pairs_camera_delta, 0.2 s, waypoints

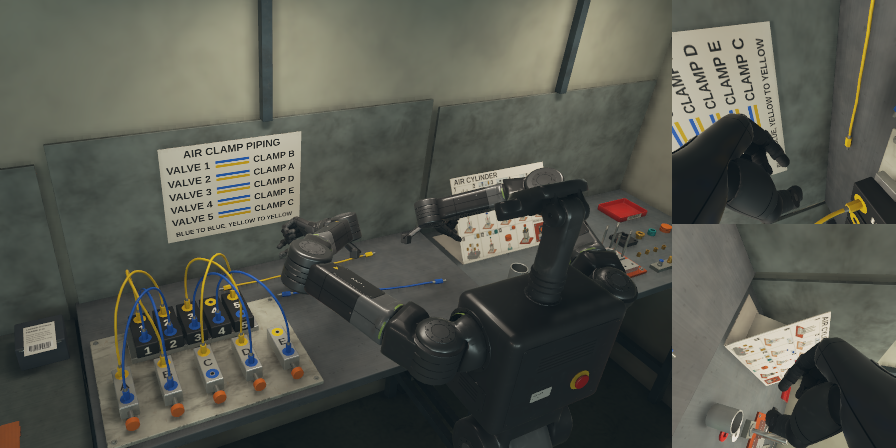R 362 32 1744, 71 54 45, -15 -52 84, 12, tips 15 28 124, 15 66 125, 7 43 74, -10 40 66, -22 39 60. L -151 72 1628, -83 54 10, 23 51 -83, 12, tips 15 -28 125, 15 -67 125, 6 -43 74, -10 -40 66, -22 -39 60. Base. Camera 1110, 5 -85 -52

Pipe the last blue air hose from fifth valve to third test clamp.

R: position x=-15 y=+36 z=+32 rotation rx=+0.5 ry=+0.6 rz=-3.4 grip=+1 thumb thumb_x=+0 thumb_y=-1 thumb_z=+0 index index_x=+0 index_y=+1 index_z=+0 middle middle_x=+0 middle_y=+0 middle_z=+0 ring ring_x=+0 ring_y=+0 ring_z=+0 little little_x=+0 little_y=+0 little_z=+0 | L: position x=+7 y=+30 z=+44 rotation rx=+0.0 ry=+0.8 rz=+0.5 grip=+1 thumb thumb_x=+0 thumb_y=+0 thumb_z=+0 index index_x=+1 index_y=+1 index_z=+0 middle middle_x=+0 middle_y=+0 middle_z=+0 ring ring_x=+0 ring_y=+0 ring_z=+0 little little_x=+0 little_y=+0 little_z=+0 | base forward=+0 left=+0 turn_left=+0.0
